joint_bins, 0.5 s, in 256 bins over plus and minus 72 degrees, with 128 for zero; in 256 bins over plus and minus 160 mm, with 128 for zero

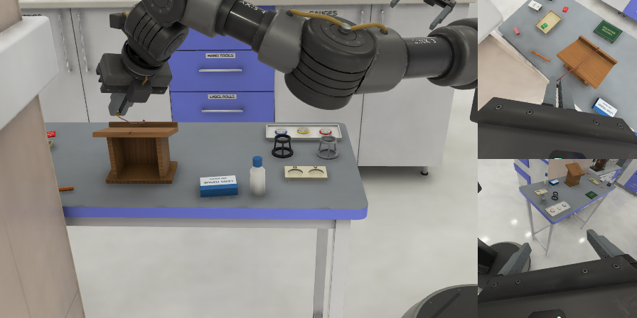R joints 74 46 -43 125 -66 18 -115, 451 -103 233, 5 85 -53, 92 17 36, 110. L joints 135 82 -113 64 -75 4 -124, 502 758 208, 62 7 -78, -19 -95 -23, 6. Torso joints 611. Camera -315 1193 580, 66 -58 -47, -67 -74 -2

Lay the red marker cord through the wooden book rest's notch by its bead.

128 128 128 128 128 128 128 255 116 137 126 134 143 130 126 0 128
